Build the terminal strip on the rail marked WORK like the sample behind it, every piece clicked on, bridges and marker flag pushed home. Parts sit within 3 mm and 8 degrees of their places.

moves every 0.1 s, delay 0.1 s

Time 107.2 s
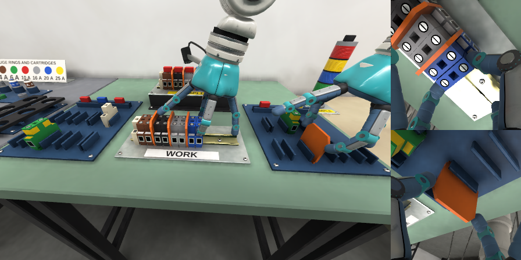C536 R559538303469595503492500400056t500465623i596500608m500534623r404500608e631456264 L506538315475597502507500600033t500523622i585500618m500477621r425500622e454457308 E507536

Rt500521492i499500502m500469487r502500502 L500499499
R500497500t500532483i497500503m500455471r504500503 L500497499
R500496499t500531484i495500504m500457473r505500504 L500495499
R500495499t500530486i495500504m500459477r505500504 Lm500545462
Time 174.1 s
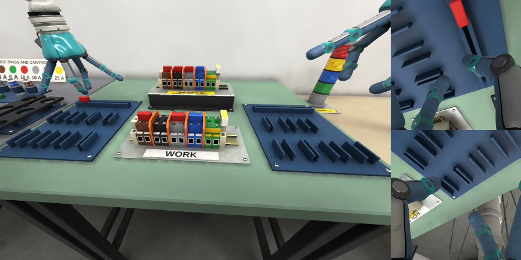C536 R570516310476597501492499400046t500470623i592500612m500530623r404500609e632445258 L426532351506600502466500594022t500518623i596500609m500483623r406500611e382465291 E507536

L479506514499496501500
L488505507r497500497
L494502502501500501500r497500497
L498500500r497500497
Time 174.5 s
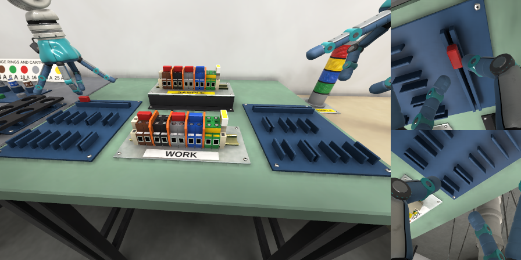C536 R570516310476597501492499400046t500470623i592500612m500530623r404500609e632444258 L418535356505600501462501592022t500518623i596500609m500483623r407500611e383467292 E507536

hold
hold
L500503500
L500507500
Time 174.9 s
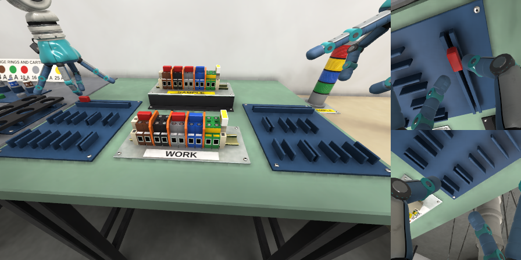C536 R570516310476597501492499400046t500470623i592500612m500530623r404500609e632444258 L417535356505600502462500592022t500518623i596500609m500483623r407500611e383467292 E507536

L500509499
L500509499t500496500m500505500r497500497
L500508499t500495500
L500504499m500506500
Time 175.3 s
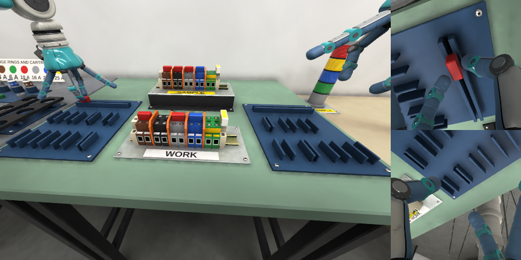C536 R570516310476597501492499400046t500470623i592500612m500530623r404500609e632445258 L417540356505600502462500592019t500516623i596500609m500484624r407500611e384469292 E507536

L500501499t500495500m500506500
Lt500495500m500504500
Lt500499499m500503498
L499498500t500491494i499500501m500517490r498500498
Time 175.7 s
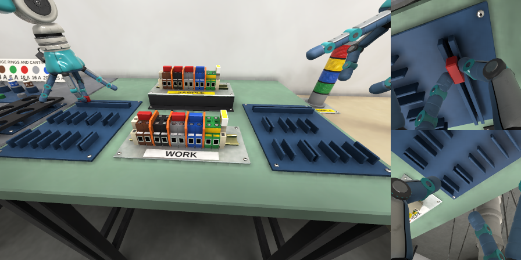C536 R569516310476597501492499400046t500470623i592500612m500530623r404500609e632445258 L417541356505600502462500592011t500512624i596500609m500487625r407500612e384470292 E507536

L499495500t500482487i496500503m500529478r501500500
L500489500t500476482i495500505m500535470r503500502
L500480500t500477483i495500504m500534471r504500503
L500474499t500478484i495500504m500533472r503500502
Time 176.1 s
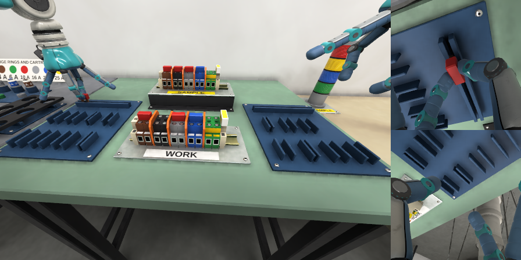C536 R570516310476597501492499400046t500470623i592500612m500530623r404500609e632445258 L417538357505600502462500592007t500510622i592500612m500490622r412500615e384469292 E507536

L501474499i495500504m500532473
L500476499i494500504r501500500
L500482499i494500504
L500487499
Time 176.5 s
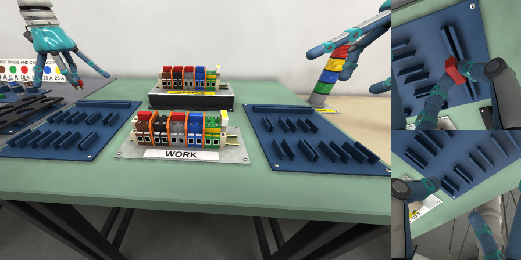C536 R570516310476597501492499400046t500470623i592500612m500530623r404500609e632445258 L417528356504600502462500592007t500510621i586500617m500490622r418500619e383464291 E507536

Li495500503
hold
hold
hold
L506497496
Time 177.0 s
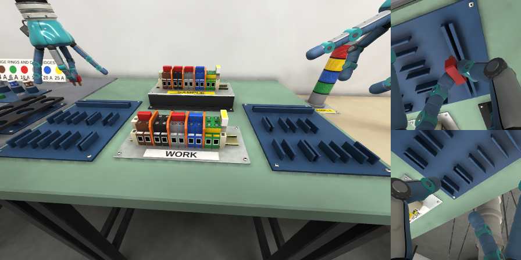C536 R570516310476597501492499400046t500470623i592500612m500530623r404500609e632445258 L417526356504600502462500592007t500510621i581500620m500490622r419500620e383463291 E507536

L514495491
L524493485500501499500
L534492479500502499500
L541491475500503500500
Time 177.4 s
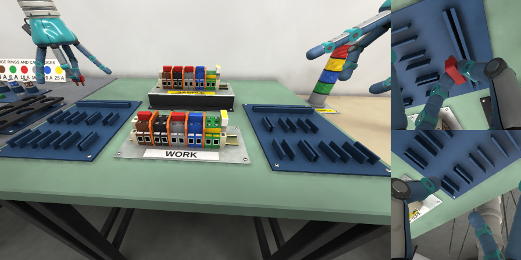C536 R570516310476597501492499400046t500470623i592500612m500530623r404500609e632445258 L423525353505600502462500593007t500510621i581500620m500490622r419500620e383462291 E507536

L544491473500504500500
L545492472500504499500
L546493472500504499500
L546494473500505499500e515496511
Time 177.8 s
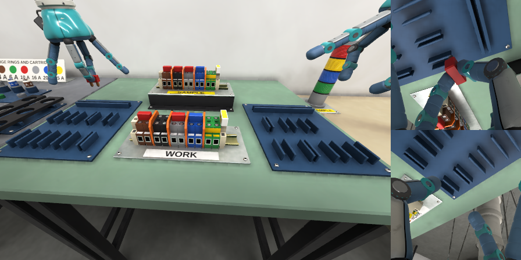C536 R570516310476597501492499400046t500470623i592500612m500530623r404500609e632445258 L442522342505600502467500594007t500510621i581500620m500490622r419500620e385461293 E507536

L546495473500505499500
L545495472500504499500
L545497472500504499500
L546500472500504499500
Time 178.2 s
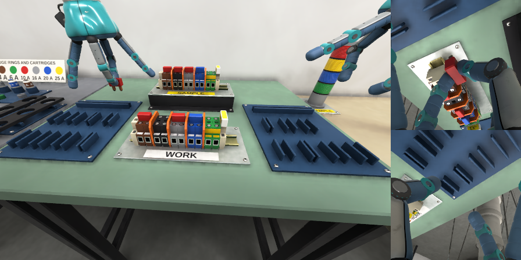C536 R570516310476597501492499400046t500470623i592500612m500530623r404500609e632445258 L462520330507600502474500596006t500510621i581500620m500490622r419500620e393460298 E507536

L545504473500504500500
L539508476500503500500
L531513480500502499500
L519514487
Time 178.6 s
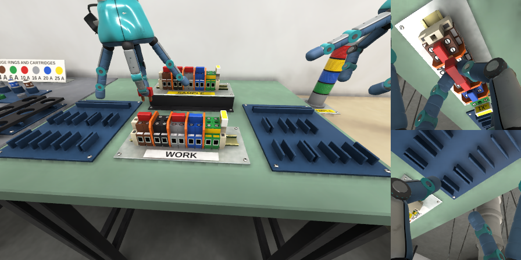C536 R569516310476597501492499400046t500470623i592500612m500530623r404500609e632445258 L480522319507600502479499598006t500510621i581500620m500490622r419500620e406463305 E507536

L509512493
L503506497
hold
L499499500
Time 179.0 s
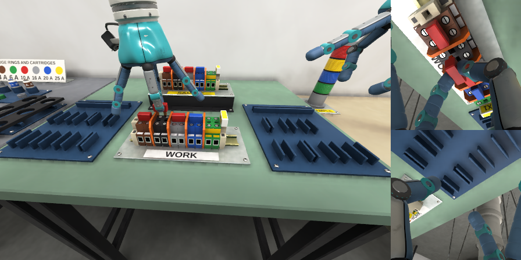C536 R569516310476597501492499400046t500470623i592500612m500530623r404500609e632445258 L486528315508600502480500598006t500510621i581500620m500490622r419500620e411466307 E507536

hold
hold
hold
L500502499501500501500
L500505499
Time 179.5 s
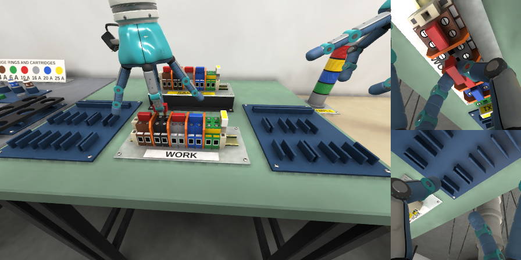C536 R570516310476597501492499400046t500470623i592500612m500530623r404500609e632445258 L486528316508600502480500598006t500510621i581500620m500490622r419500620e411466307 E507536

L500506498
L500506499
L500506499
L500507499
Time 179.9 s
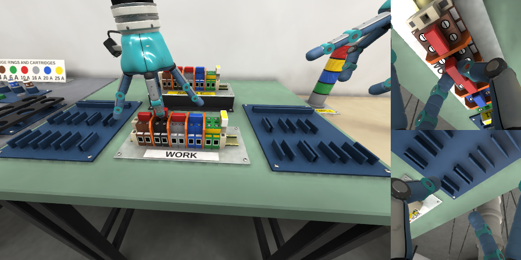C536 R570516310476597501492499400046t500470623i592500612m500530623r404500609e632445258 L486531315507600503480499598006t500510621i581500620m500490622r419500620e411468307 E507536

L500508499
L500508499
L500503499
L499500499
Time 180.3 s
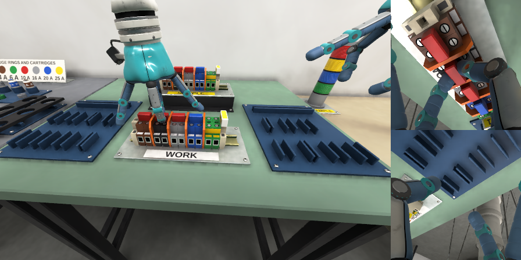C536 R570516310476597501492499400046t500470623i592500612m500530623r404500609e632445258 L486534316507600503480499598006t500510621i581500620m500490622r419500620e411470307 E507536

L500500500
L500500499
hold
hold
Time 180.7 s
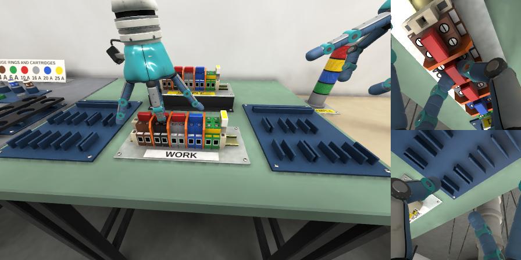C536 R570516310476597501492499400046t500470623i592500612m500530623r404500609e632445258 L486534315507600503480499598006t500510621i581500620m500490622r419500620e411469307 E507536

L499499499t500483489i499500500m500526481r497500498e500496500
L499498499t500494497m500510495r499500499
Lt500501500i501500500m500499500r499500500
L500497500t500502500i501500500m500498500r499500500
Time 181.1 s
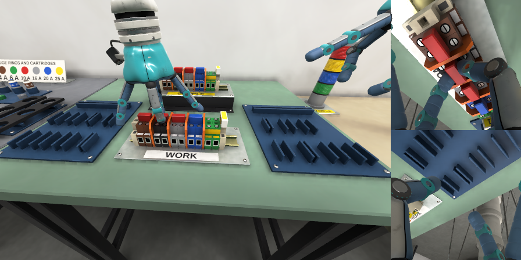C536 R569517310476597501492499400046t500470623i592500612m500530623r404500609e632445258 L486534315507600503480499598007t500510622i579500620m500490622r420500621e411469307 E507536

L500492500t500503499m500497499
L497485499m500498499
L485480499t500503500i503500498m500497500r497500498
L470477501t500502501i507500496m500497501r494500496
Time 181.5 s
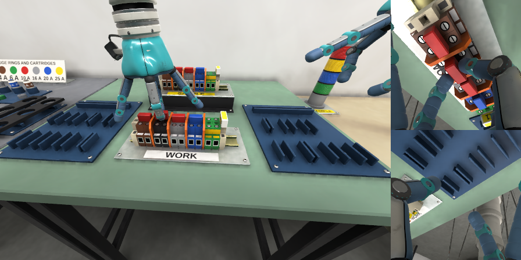C536 R569517310476597501492499400046t500470623i592500612m500530623r404500609e632445258 L486531315507600503480499598013t500514621i580500620m500487622r420500621e411467307 E507536

L460477502t500502502i508500495m500497501r489500493
L456478502t500502502i508500494m500497501r486500490
L455480502t500502501i506500495
L454481502r493500495
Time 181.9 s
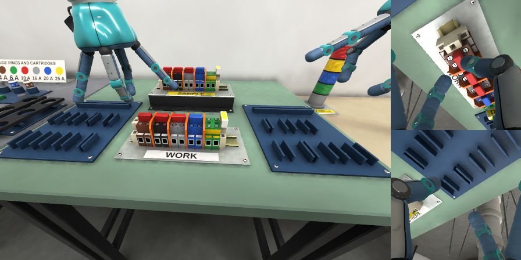C536 R569517310476597501492499400046t500470623i592500612m500530623r404500609e632445258 L470522316507600503480498598019t500516623i588500615m500484623r414500617e396461300 E507536

L456484502i505500496r496500497
L462488502i504500497r496500497
L473494501i504500497
L484499500i503500497
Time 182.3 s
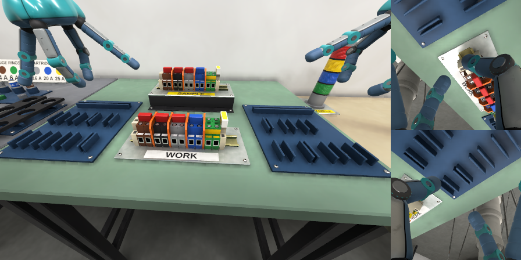C536 R570517310476597501492499400046t500470623i592500612m500530623r404500609e632445258 L451515318507600503480499598022t500517623i590500614m500483623r406500611e381456289 E507536

L493500500i503500497
L498499500i503500497
hold
hold
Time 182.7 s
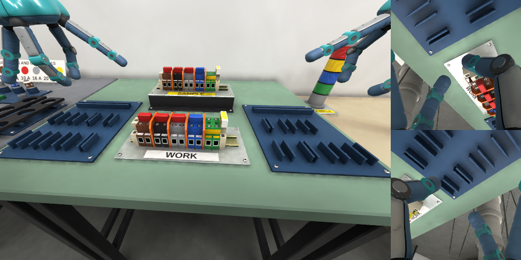C536 R570517310476597501492499400046t500470623i592500612m500530623r404500609e632445258 L447515318507600503480499598022t500518623i590500614m500483623r404500609e378456286 E507536

hold
hold
hold
hold
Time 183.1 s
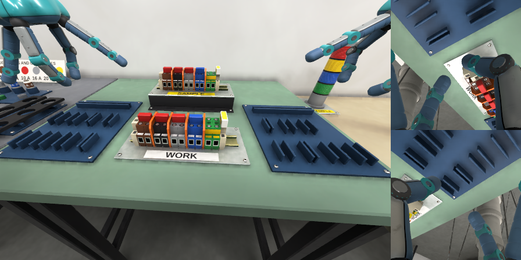C536 R570517310476597501492499400046t500470623i592500612m500530623r404500609e632445258 L447515318507600503480499598022t500518623i590500613m500483623r404500609e378456286 E507536

hold
hold
hold
hold
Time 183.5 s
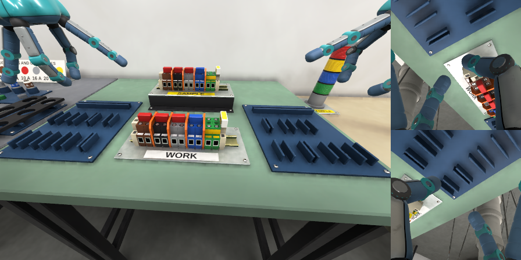C536 R570517310476597501492499400046t500470623i592500612m500530623r404500609e632445258 L447515318507600503480499598022t500518623i590500613m500483623r404500609e378456286 E507536

done
